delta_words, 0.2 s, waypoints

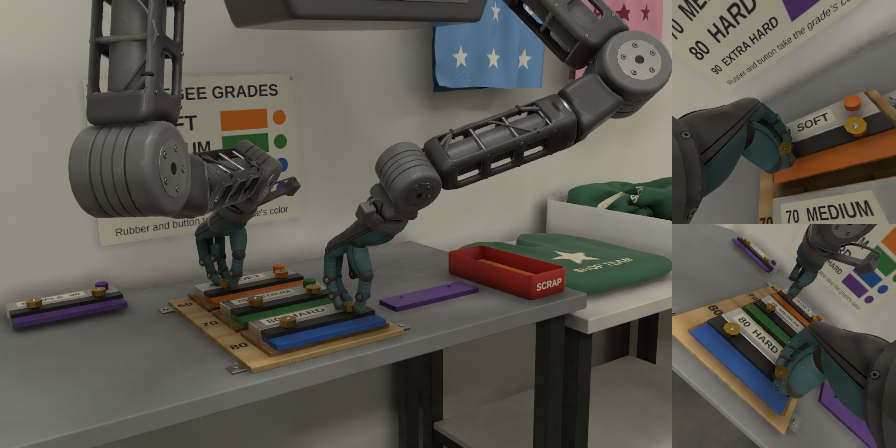R 10 334 1017, 0 100 0, -68 0 73, 17, tips 15 30 124, 24 62 126, 6 61 124, -10 43 56. L -197 334 1162, -1 100 0, 69 0 -72, 17, tips 15 -31 124, 24 -62 124, 6 -64 125, -10 -41 58. Base. Camera 1236, -1 21 98, 100 3 0

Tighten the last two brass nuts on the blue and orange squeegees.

R left 1 near 1 close 15t503508498i499495499m500497499r500500500 L left 1 near 1 tipaway 0 close 15t501490497i500502499m500505498r500498497 B500500500
